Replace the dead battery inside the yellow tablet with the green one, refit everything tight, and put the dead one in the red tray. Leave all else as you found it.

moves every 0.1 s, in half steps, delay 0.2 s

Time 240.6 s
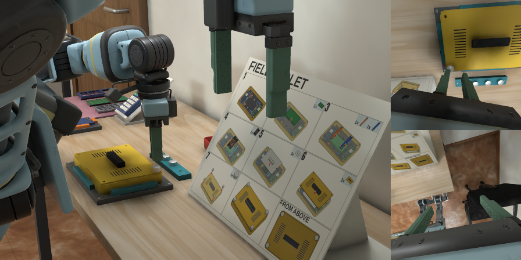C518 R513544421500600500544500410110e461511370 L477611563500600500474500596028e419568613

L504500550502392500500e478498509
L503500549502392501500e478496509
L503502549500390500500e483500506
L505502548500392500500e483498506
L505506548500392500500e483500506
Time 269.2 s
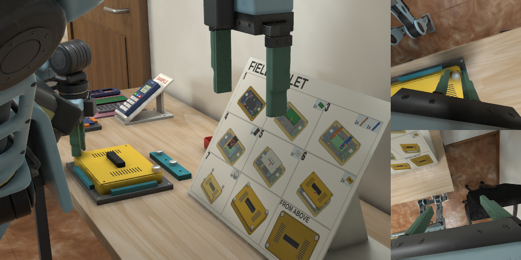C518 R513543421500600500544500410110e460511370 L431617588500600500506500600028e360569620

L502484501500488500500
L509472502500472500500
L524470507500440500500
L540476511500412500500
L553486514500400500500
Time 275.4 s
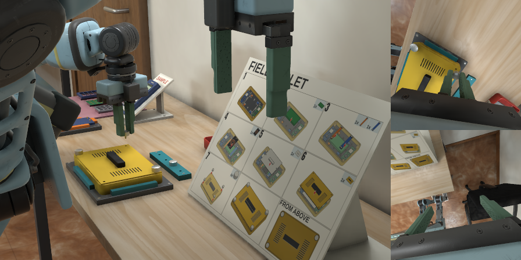C518 R513543421500600500544500410110e461510370 L456610600500600500570500571016e383568622

hold
L500500502
L500504502
L500508502
L500510500
L500510500
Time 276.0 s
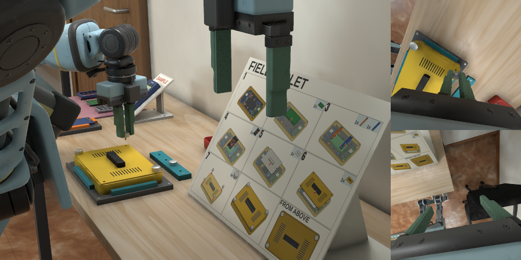C518 R513543421500600500544500410110e460510370 L456611600500600500569500572016e382568622

L500510500
L500510500
L500510500
L500510500
L500510500
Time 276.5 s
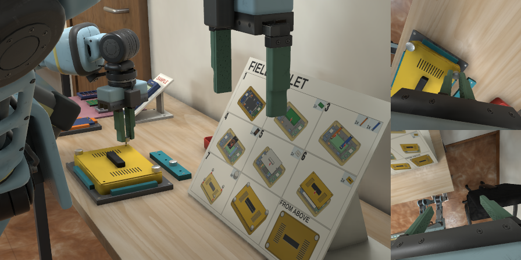C518 R513543421500600500544500410110e460510370 L456614600500600500569500572016e382569622

L500510500
L500510500
L500508500
L500506500
hold
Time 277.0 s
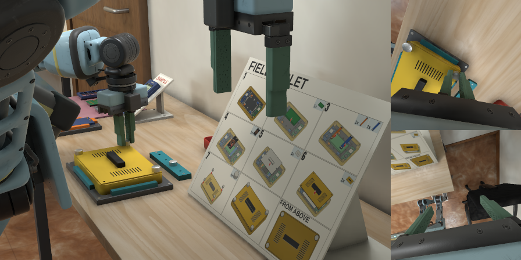C518 R513543421500600500544500410110e460510370 L456616600500600500569500572016e382570622

hold
L500506500500546502500
L500506500500592502500
L500506500500612500500
L500506500498614500500e498498500
L500506500499614502500
L500506500498614500500
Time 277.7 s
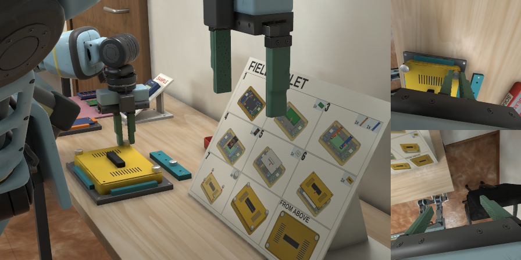C518 R513543421500600500544500410110e460510370 L456616600500600501596499527016e382570622

L500506500500616500500
L500506500500616502500e502498500
L500506500500614502500
L500506500500614502500
L500506500500614502500
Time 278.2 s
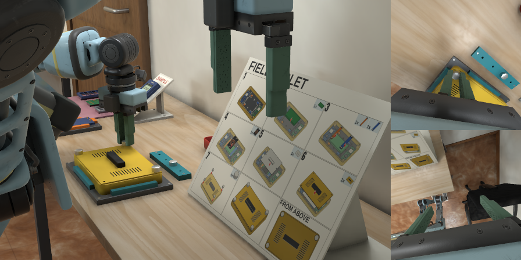C518 R513543421500600500544500410110e460510370 L456616600501600500572500430016e382570622

L500506500499616502500e502498500
L500506500499616502500
L500506500500614500500
L500506500500614500500
L500506500498614500500
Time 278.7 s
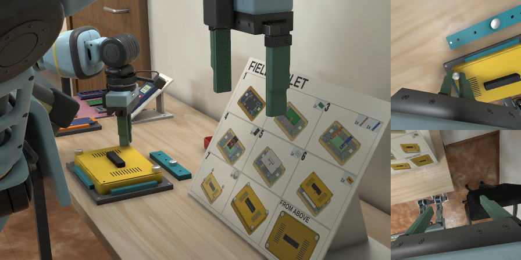C518 R513543421500600500544500410110e460509370 L456616600500600500475500403016e382570622

L500506500498614500500e500498500
L500506500500614500500
L500506500500614500500
L500504500500616502500
L500504500499616502500e502498501
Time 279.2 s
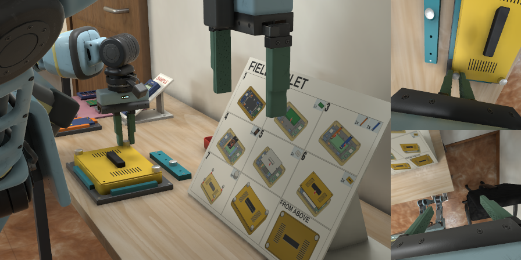C518 R513543421500600500544500410110e461510370 L456616600501600500404500472016e382570622

L500504500499614502500
L500504500500614500500
L500504500500614500500
L500502500500614500500e502496500
L500502500500608502510
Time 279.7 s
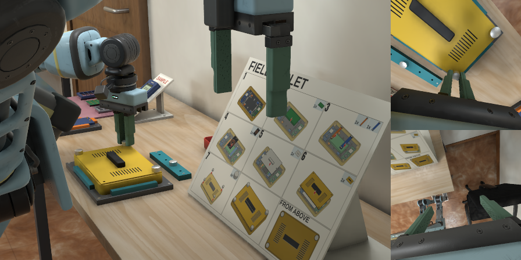C518 R513543421500600500544500410110e460510370 L456616600500600500428500570016e382570622

L500500500500568502509
L500500500500524500500
hold
L500500500500492500500
L500500500500454500500
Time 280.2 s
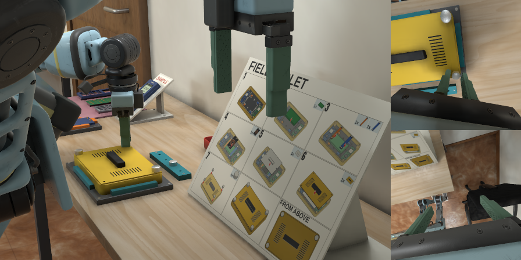C518 R513543421500600500544500410110e460510370 L456616600500600500492500600025e382570622

L500500500500414500500
L500500500500394500500e500498500
L500500500500390500500
L500500500502390500500
L500500500502390500500
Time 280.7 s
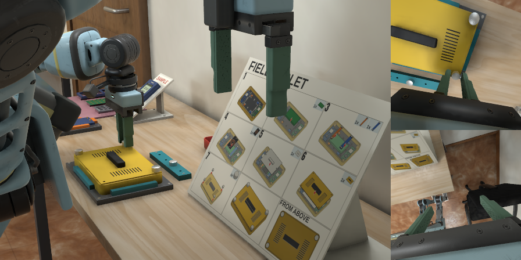C518 R513543421500600500544500410110e460510370 L456616600500600500443500582025e382570622

L502500500500390500500e500494500
L500500500500390500500
L500500500500390500500
L500500500500390500500
L500500500502390500500
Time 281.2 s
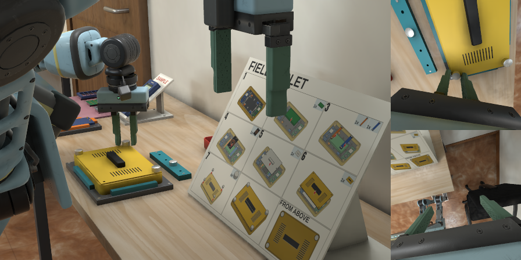C518 R513543421500600500544500410110e460510370 L456616600500600500400500495025e382570622

L500500500502388500500e498496500
L500500498500388500500
L500500500500390500500
L500500500500390500500
L500500500500390500500e500496500
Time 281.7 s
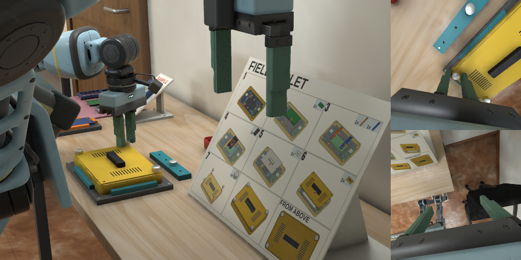C518 R513543421500600500544500410110e460510370 L456616600500600500453500412025e382570622

L500500500500390500500
L500500500500390500500
L500500500500390500500
L500500500502390500500e498496500
L500500500502388500500
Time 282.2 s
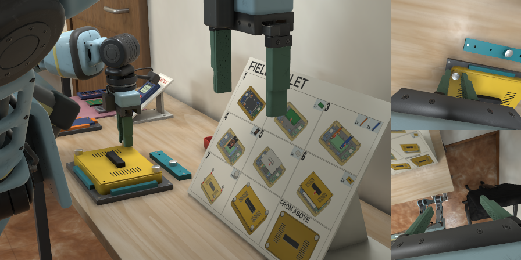C518 R513543421500600500544500410110e460510370 L456616600500600500559500419025e382570622

L500500500500388500500
L500500500500390500500
L500500500500390500500e498496500
L500500500502390500500
L500500500502398500484
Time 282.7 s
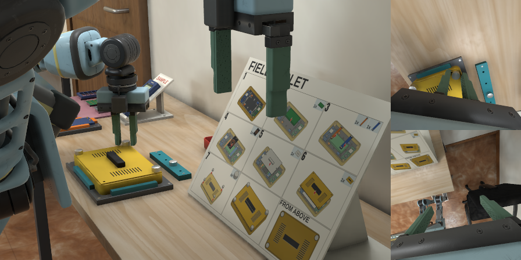C518 R513543421500600500544500410110e460510370 L456616600500600500600500498025e382570622

L500500500500434500500
hold
hold
hold
hold
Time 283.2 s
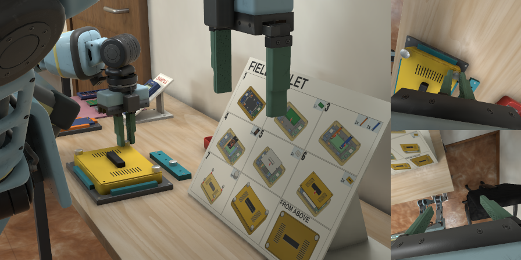C518 R513543421500600500544500410110e460510370 L456616600500600500578500563017e382570622

hold
L500500500500544500500
L500500500500590500500
L500500500500610500500e498496500
L500500500498610500500
L500500500498610500500
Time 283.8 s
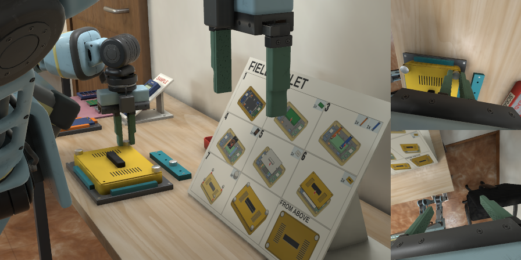C518 R513543421500600500544500410110e460510370 L456616600500600500597500525017e382570622

L500500500498610500500
L500500500500610500500e500496500
L500500500500610500500
L500500500500610500500
L502500500498612500500
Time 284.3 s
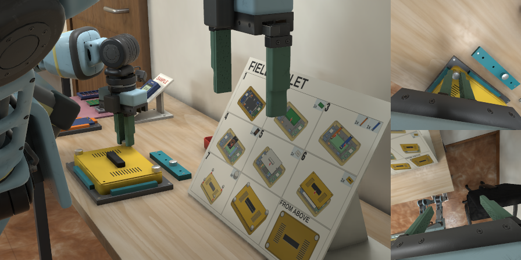C518 R513543421500600500544500410110e460510370 L456616600500600500572500431017e382570622

L502500500498612500500
L502500500500610500500e500496500
L502500500500610500500
L502500500498610500500
L502500500498610500500
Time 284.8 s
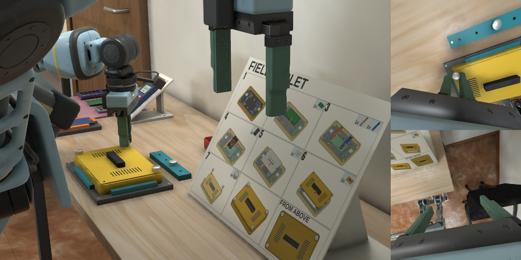C518 R513543421500600500544500410110e460510370 L456616600500600500478500402017e382570622

L502500500498610500500e500496500
L502500500498612500500
L501500498498612500500
L501500498498610500500
L500500498498610500500
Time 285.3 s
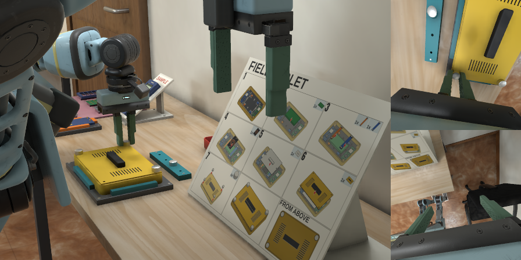C518 R513543421500600500544500410110e460509370 L456616600500600500405500468017e382570622

L500500498498610500500e498496500
L500500498498612500500
L500500498498610500500
L500500498498610500500
L500498500498610500500
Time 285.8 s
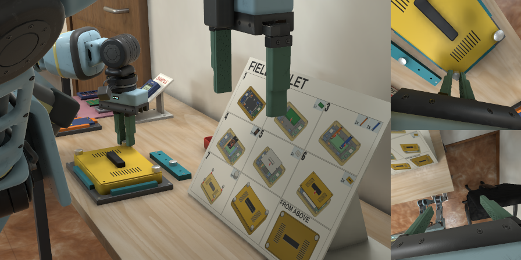C518 R513543421500600500544500410110e460510370 L456616600500600500423500564017e382570622

L500498500498604500510e500496502
L500498500500564500508
L498498500500524500500
L500498500
L500502500500492500500
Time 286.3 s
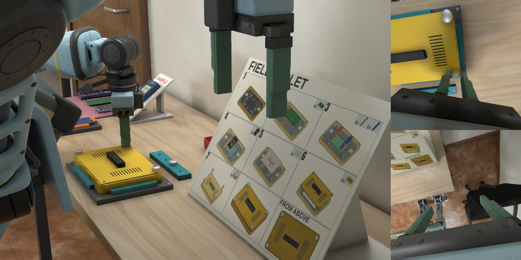C518 R513543421500600500544500410110e461511370 L456616600500600500492500600025e382570622

L500502500500454500500
L500500500500414500500
L500500500500394500500
L500500500500390500500e500496500
L500500500502388500500
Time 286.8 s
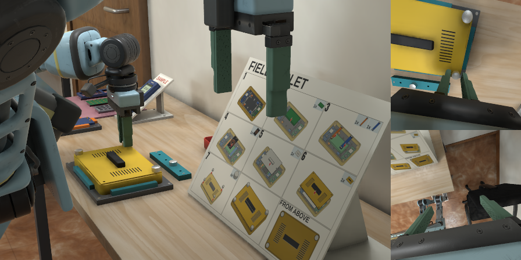C518 R513543421500600500544500410110e460511370 L456616600500600500452500588025e382570622

L500500500502390500500
L500500500500390500500
L500500500500390500500e500498500
L500500500500390500500
L500500500502390500500
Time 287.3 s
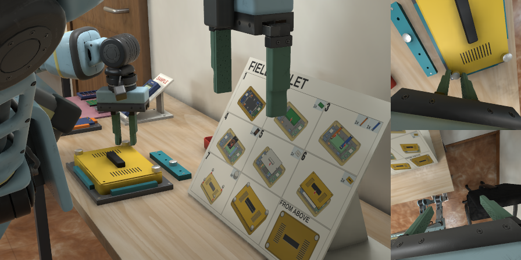C518 R513543421500600500544500410110e460511370 L456616600500600500400500505025e382571622

L500502500500390500500e500496500
L500500500500390500500
L500498500500390500500
L500500498500390500500
L500500500500388500500
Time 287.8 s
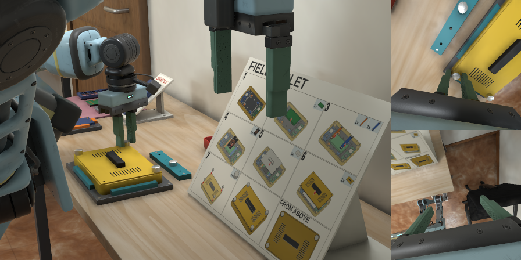C518 R513543421500600500544500410110e460511370 L456616600500600500452500412025e382570622

L500500500500388500500e500496500
L500502500500390500500
L500500500502390500500
L500500500500390500500
L500500500500390500500e500498500
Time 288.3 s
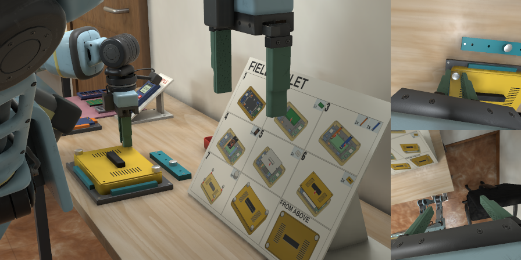C518 R513543421500600500544500410110e460511370 L456616600500600500541500409025e382570622

L500500500500390500500
L500500500500390500500
L500500500500390500500e500496500
L500500500502396500500
L500500500502434500500
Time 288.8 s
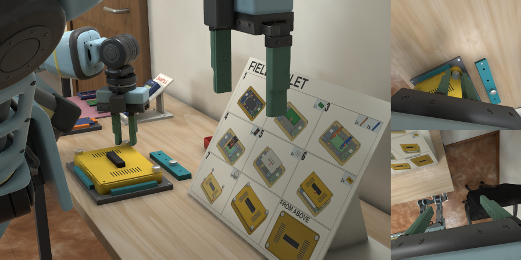C518 R513543421500600500544500410110e460511370 L456616600500600500599500487025e382570622

L500500500500476500500
L500500500
L500500500500500500485
hold
hold
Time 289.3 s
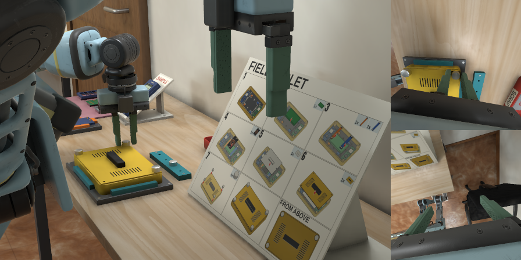C518 R513543421500600500544500410110e460511370 L456616600500600500596500527025e382570622

hold
L500500500500508500500
L500500500500546500500
L500500500498588500500
L500500500498608500500e500498500
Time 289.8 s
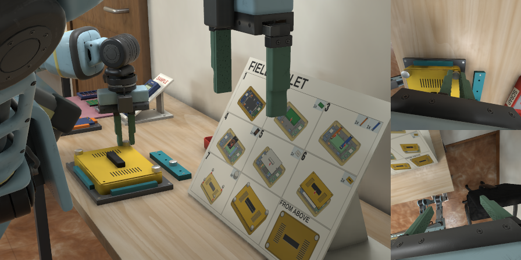C518 R513543421500600500544500410110e460511370 L456616600500600500598500521017e382570622

L500500500500610500500
L500500500500610500500
L500500500500610500500
L500500500500610500500e500496500
L500500500498610500500
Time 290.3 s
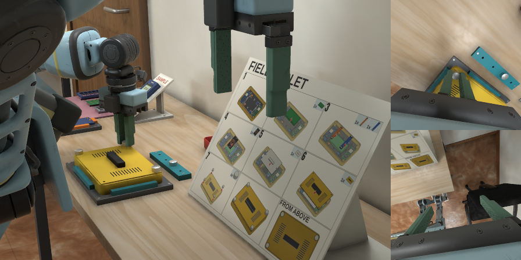C518 R513543421500600500544500410110e460511370 L456616600500600500572500430017e382570622

L500500500498610500500
L500500500500610500500
L500500500500610500500e500496500
L500500500500612500500
L500500500500612500500
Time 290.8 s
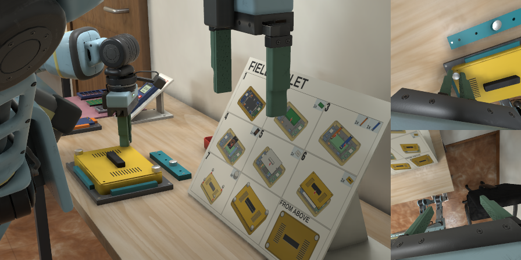C518 R513543421500600500544500410110e460511370 L456616600500600500479500402017e382570622

L500500500500610500500
L500500500500610500500
L500500500500610502500e502496500
L500500500500610502500
L500500500498610500500
